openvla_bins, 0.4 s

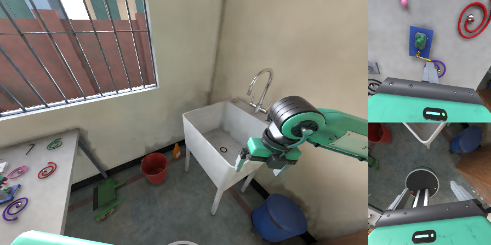R 234 151 392, 0 78 62, 99 8 -9, 110. L -818 333 553, 0 78 62, 91 -26 33, 0. Base. Camera 664, 0 -78 -62

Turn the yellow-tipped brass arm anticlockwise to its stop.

128 128 128 128 128 128 255 121 119 141 128 128 128 1 128 128 128
